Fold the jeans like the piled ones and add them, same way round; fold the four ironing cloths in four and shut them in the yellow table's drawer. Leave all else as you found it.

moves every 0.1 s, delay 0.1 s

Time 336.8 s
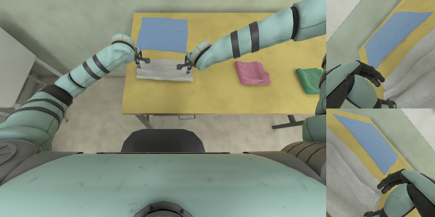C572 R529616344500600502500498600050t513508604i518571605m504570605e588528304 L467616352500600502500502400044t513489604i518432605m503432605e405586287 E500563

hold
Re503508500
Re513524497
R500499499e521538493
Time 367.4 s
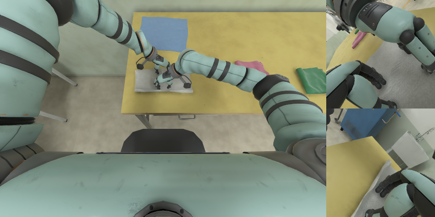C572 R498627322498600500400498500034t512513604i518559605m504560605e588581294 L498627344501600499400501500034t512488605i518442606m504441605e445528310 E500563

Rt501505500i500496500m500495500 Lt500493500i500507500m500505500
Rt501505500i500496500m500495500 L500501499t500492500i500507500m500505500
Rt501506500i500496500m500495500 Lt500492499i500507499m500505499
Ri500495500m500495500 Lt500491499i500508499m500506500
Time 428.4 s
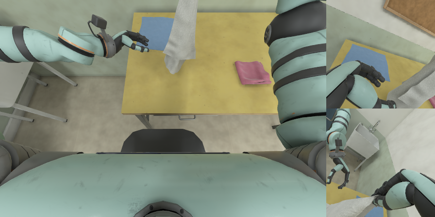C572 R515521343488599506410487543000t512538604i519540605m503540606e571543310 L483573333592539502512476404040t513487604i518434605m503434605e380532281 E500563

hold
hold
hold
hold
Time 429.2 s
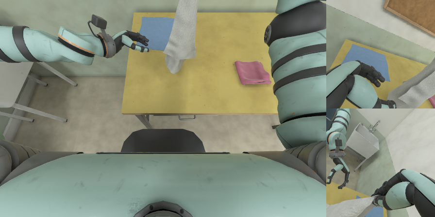C572 R515521343488599506410487543000t512538604i519540605m503541606e571543310 L483573333592539502512476404040t513487604i518434605m503434605e381532281 E500563

hold
hold
hold
hold
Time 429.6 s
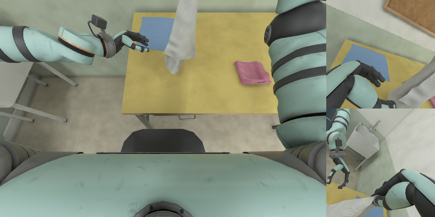C572 R515521343488599506410487543000t512538604i519540605m503540606e571543310 L483573333592539502512476404040t513487604i518434605m503434605e381532281 E500563

hold
hold
hold
hold
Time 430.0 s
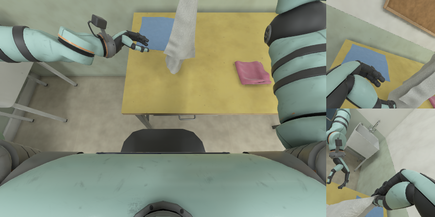C572 R515521343488599506410487543000t512538604i519540605m503540606e571543310 L483573333592539502512476404040t513487604i518434605m503434605e380532281 E500563

hold
hold
hold
hold
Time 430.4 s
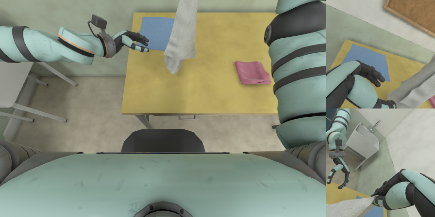C572 R515521343488599506410487543000t512538604i519540605m503540606e571543310 L483573333592539502512476404040t513487604i518434605m503434605e380532281 E500563

hold
hold
hold
hold
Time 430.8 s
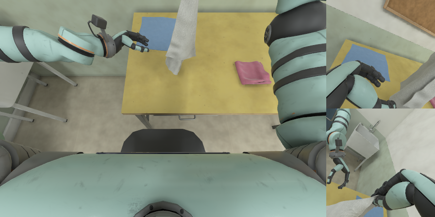C572 R515521343488599506410487542000t511538604i519540605m503540606e571543310 L483573333592539502512476404040t513487604i518434605m503434605e381532281 E500563

hold
hold
hold
hold
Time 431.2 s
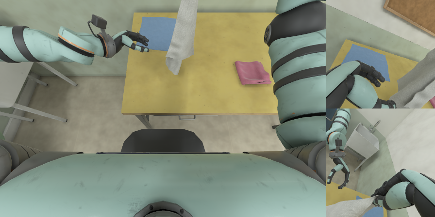C572 R515521343488599506410487542000t511538604i519540605m503540606e571543310 L483573333592539502512476404040t513487604i518434605m503434605e381532281 E500563

hold
hold
hold
hold
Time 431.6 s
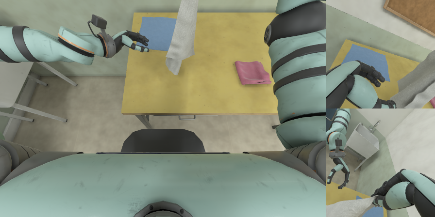C572 R515521343488599506410487543000t512538604i519540605m503540606e571543310 L483573333592539502512476404040t513487604i518434605m503434605e380532281 E500563

hold
hold
hold
hold
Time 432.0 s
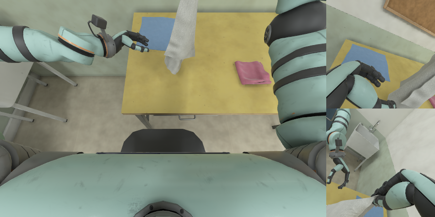C572 R515521343488599506410487543000t512538604i519540605m503540606e571543310 L483573333592539502512476404040t513487604i518434605m503434605e381532281 E500563

hold
hold
hold
hold
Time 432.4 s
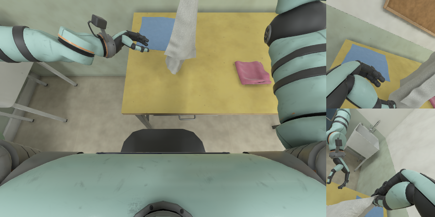C572 R515521343488599506410487542000t511538604i519540605m503540606e571543310 L483573333592539502512476404040t513487604i518434605m503434605e381532281 E500563

hold
hold
hold
hold
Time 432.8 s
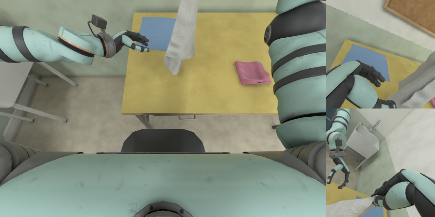C572 R515521343488599506410487543000t512538604i519540605m503540606e571543310 L483573333592539502512476404040t513487604i518434605m503434605e380532281 E500563

hold
hold
hold
hold
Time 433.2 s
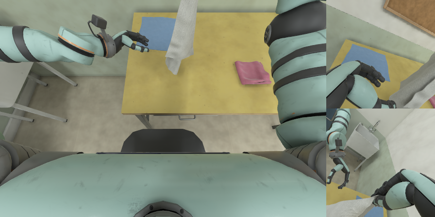C572 R515521343488599506410487543000t511538604i519540605m503540606e571543310 L483573333592539502512476404040t513487604i518434605m503434605e381532281 E500563

hold
hold
hold
hold
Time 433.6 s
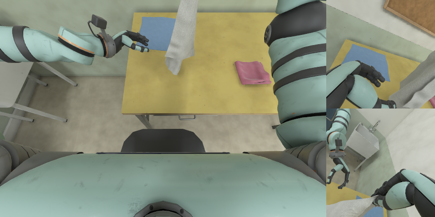C572 R515521343488599506410487543000t512538604i519540605m503540606e571543310 L483573333592539502512476404040t513487604i518434605m503434605e380532281 E500563

hold
hold
hold
hold
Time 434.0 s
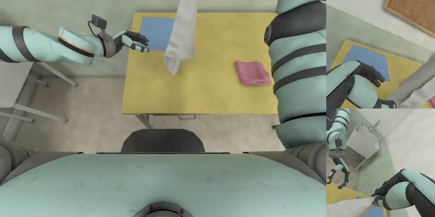C572 R515521343488599506410487543000t511538604i519540605m503540606e571543310 L483573333592539502512476404040t513487604i518434605m503434605e381532281 E500563

hold
hold
hold
hold
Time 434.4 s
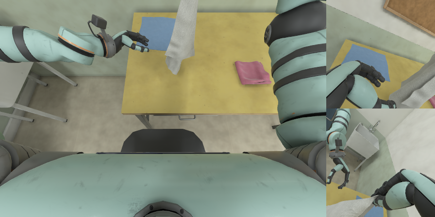C572 R515521343488599506410487543000t511538604i519540605m503540606e571543310 L483573333592539502512476404040t513487604i518434605m503434605e380532281 E500563

hold
hold
hold
hold
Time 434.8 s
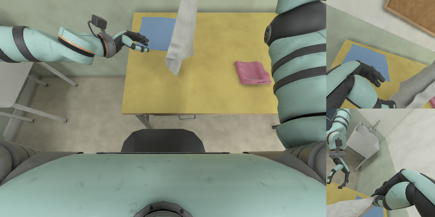C572 R515521343488599506410487543000t511538604i519540605m503540606e571543310 L483573333592539502512476404040t513487604i518434605m503434605e381532281 E500563

hold
hold
L502499499
L508500499501500499500
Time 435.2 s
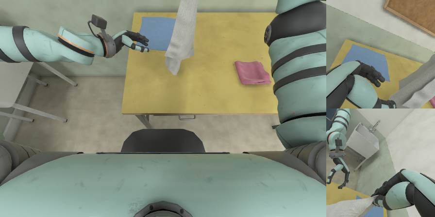C572 R515521343488599506410487543000t512538604i519540605m503540606e572543310 L483573333592539502512476404040t513487604i518434605m503434605e381532281 E500563

L515501498503500498500e505521510
L519502498503501498500e508528512
L521503498503501498500e510529513
L523504498e513528514
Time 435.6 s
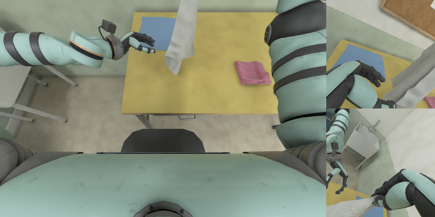C572 R515521343488599506410487543000t511538604i519540605m503540606e571543310 L489574333593537502511479403040t513487604i518434605m503434605e383539285 E500563

L523505498e516528514
L522505499501500500500e515527512
L521507499e517527511
L519506499e516525509
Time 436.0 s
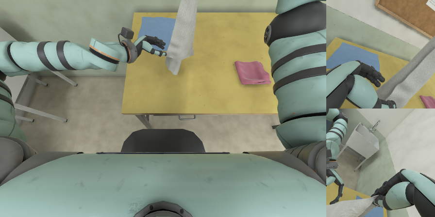C572 R515521343488599506410487543000t511538604i519540605m503540606e571543310 L499578333593536503510480403040t513487604i518434605m503434605e389551290 E500563

L516505500e514522506
L509503499e509514503
hold
hold
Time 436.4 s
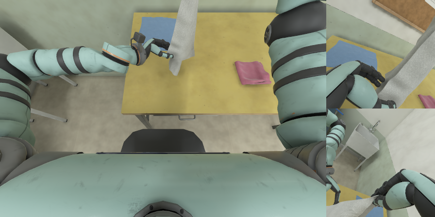C572 R515521343488599506410487543000t511538604i519540605m503540606e571543310 L504580333593536503511480403040t513487604i518434605m503434605e394560293 E500563

L500498499
hold
hold
hold
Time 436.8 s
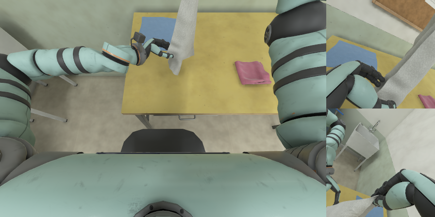C572 R515521343488599506410487543000t511538604i519540605m503540606e571543310 L505580333593536503511480403040t513487604i518434605m503434605e395560293 E500563

hold
hold
hold
hold
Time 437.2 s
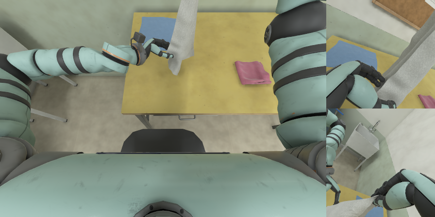C572 R515521343488599506410487543000t511538604i519540605m503540606e571543310 L505580333593536503511480403040t513487604i518434605m503434605e394560293 E500563

hold
hold
hold
hold
hold
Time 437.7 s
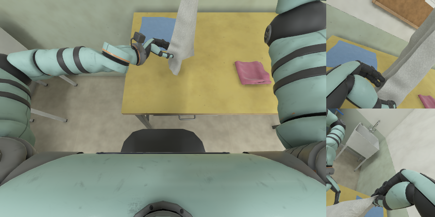C572 R515521343488599506410487543000t511538604i519540605m503540606e571543310 L505580333593536503511480403040t513487604i518434605m503434605e394560293 E500563

hold
hold
hold
hold
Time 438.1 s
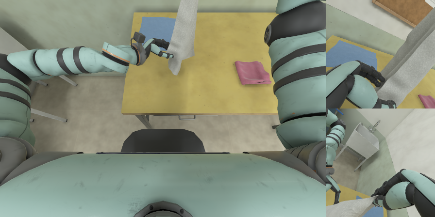C572 R515521343488599506410487543000t512538604i519540605m503540606e571543310 L505580333593536503511480403040t513487604i518434605m503434605e395560293 E500563

hold
hold
hold
hold
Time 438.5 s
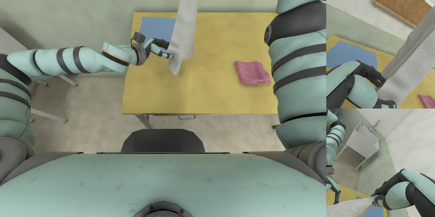C572 R515521343488599506410487543000t512538604i519540605m503540606e571543310 L505580333593536503511480403040t513487604i518434605m503434605e394560293 E500563

hold
hold
hold
hold
hold
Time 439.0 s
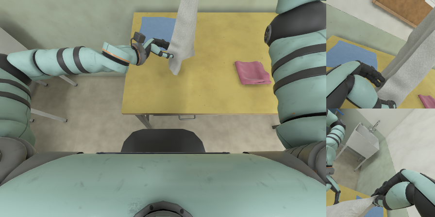C572 R515521343488599506410487543000t511538604i519540605m503540606e571543310 L505580333593536503511480403040t513487604i518434605m503434605e394560293 E500563

hold
hold
hold
hold
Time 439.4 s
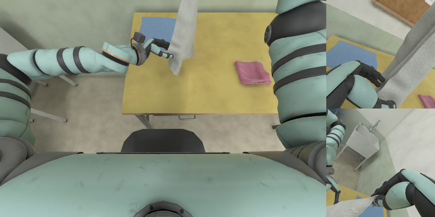C572 R515521343488599506410487543000t512538604i519540605m503540607e571543310 L505580333593536503511480403040t513487604i518434605m503434605e394560293 E500563

hold
hold
hold
hold
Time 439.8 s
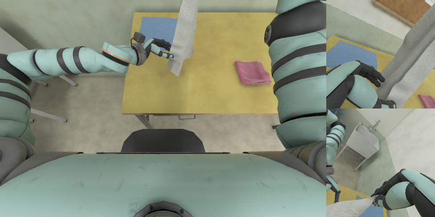C572 R515521343488599506410487543000t512538604i519540605m503540607e571543310 L505580333593536503511480403040t513487604i518434605m503434605e394560293 E500563

hold
hold
hold
hold
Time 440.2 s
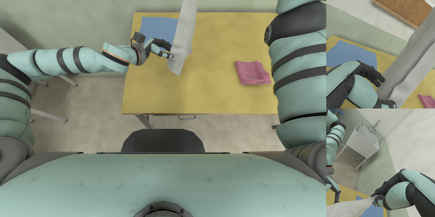C572 R515521343488599506410487543000t512538604i519540605m503541607e571543310 L505580333593536503511480403040t513487604i518434605m503434605e394560293 E500563

hold
hold
Lt500495500i500505500m500505500
hold
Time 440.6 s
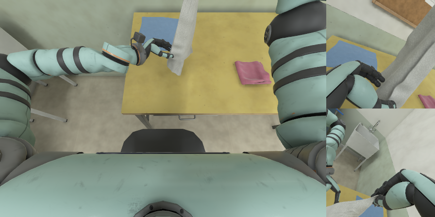C572 R515521343488599506410487543000t512538604i519541605m503541607e571543310 L505580333593536503511480403040t513487604i518434605m503434605e395560293 E500563

Lt500495500i500505500m500505500
Lt500496500i500505500m500505500
Lt500496500i500505500m500505500
Lt500496500i500505500m500505500
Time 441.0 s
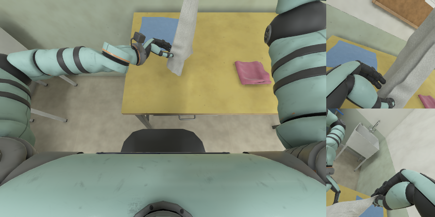C572 R515521343488599506410487543000t512538604i519541605m503541607e571543310 L505580333593536503511480403029t513482604i518440605m503440605e394560293 E500563

Lt500496500i500505500m500506500
Lt500496500i500505500m500506500
Lt500496500i500505500m500506500
Lt500496500i500506500m500506500
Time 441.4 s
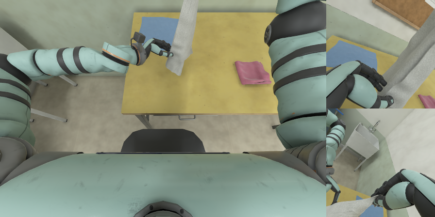C572 R515521343488599506410487543000t512538604i519541605m503541607e571543310 L505580333593536503511480403018t513477605i518446605m503447606e394560293 E500563

Lt500495500i500506500m500506500
Lt500495500i500506500m500506500
Lt500495500i500506500m500506500
Lt500495500i500506500m500506500
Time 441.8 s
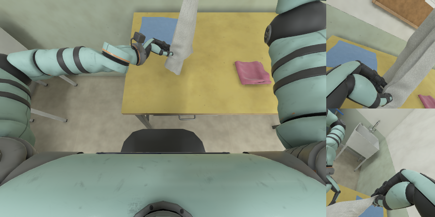C572 R515521343488599506410487543000t512538604i519541605m503541607e571543310 L505580333593536503511480403007t513473605i518452606m503454606e394560293 E500563

Lt500495500i500506499m500506500
Lt500494500i500507498m500505499
Lt500493499
Lt501485495i498510496m501507496
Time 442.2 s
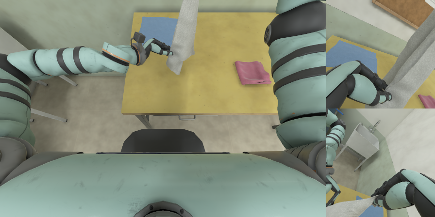C572 R515521343488599506410487543000t512538604i519541605m503541607e571543310 L505580333593536503511480403001t513471606i518457606m503458607e395560293 E500563

Lt503471487i497518491m501512493
Lt505461478i495525485m502516490
Lm501516491
Lt505462479
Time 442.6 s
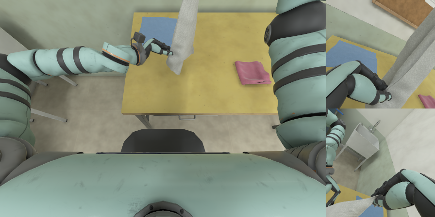C572 R515521343488599506410487543000t512538604i519541605m503541607e571543310 L505580333593536503511480403000t513470606i518458605m504458607e395560293 E500563

hold
hold
hold
hold
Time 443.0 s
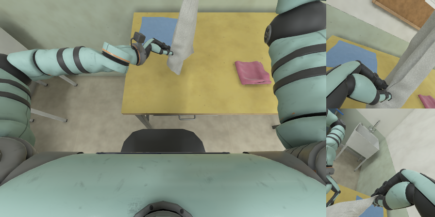C572 R515521343488599506410487543000t512538604i519541605m503541607e571543310 L505580333593536503511480403000t513470606i519458605m503459607e394560293 E500563

hold
hold
hold
hold
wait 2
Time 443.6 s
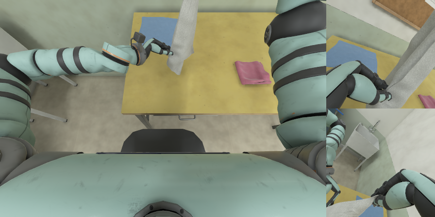C572 R515521343488599506410487543000t512538604i519541605m503541607e571543310 L505580333593536503511480403000t513470606i519459605m503459607e395560293 E500563

hold
hold
hold
hold
hold
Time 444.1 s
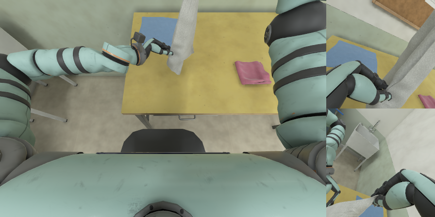C572 R515521343488599506410487543000t512538604i519541605m503540607e571543310 L505580333593536503511480403000t513470606i519459605m503459607e395560293 E500563

hold
L500498498
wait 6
R503498500500503500500 L496497501501501503500
R505499502500506500500 L491495503501501507500e495487500
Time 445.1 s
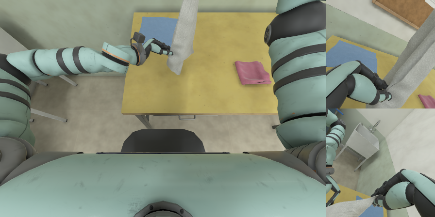C572 R515521343488599506410487543000t512538604i519541605m503541607e571543310 L504580333593536503511480403000t513470606i519459605m503459607e394560293 E500563

R506499502500508500500 L488493503501501509500e495487499
R507499502500509500500 L488492503502501509500e494483499
R507499503500510500500i495476486 L487492505502501510500
R507500503499510500500 L487491505502502511500
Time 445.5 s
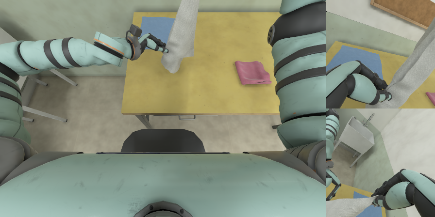C572 R517521344489599507416487552000t512538604i519541605m503541607e574543310 L499578334588547502511484402000t513470606i519459605m503459607e392553293 E500563

R508501503499510500500e503502499 L486490505502502511500
R508501503500511499500e502503499 L485489506502501512500
R507502503500511499500 L485488506502501512500
R508502503500512500500 L485488506502502512500
